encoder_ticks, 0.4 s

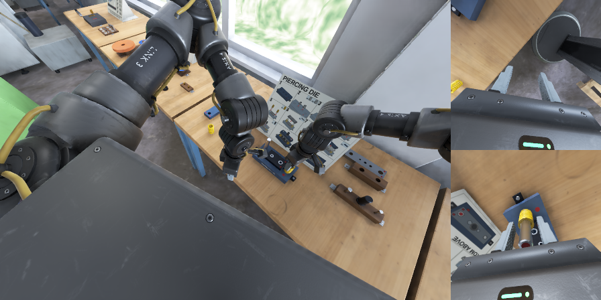R joints 93 8 -119 93 -61 1 -62, 501 -85 86, 0 0 -100, -84 54 0, 45. L joints 103 9 -119 137 -62 -10 -45, 331 120 151, 0 0 -100, -98 -21 0, 54. Torso joints 874. Base. Camera 111 33 675, 46 25 -85, 48 -88 0
3103,2138,695,3112,1351,2058,1342,45,3218,2148,693,3608,1343,1932,1531,54,874,0,0,2048

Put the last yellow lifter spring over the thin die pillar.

3171,2242,684,3249,1346,2062,1314,63,3214,2146,691,3604,1343,1930,1529,54,877,0,0,2048
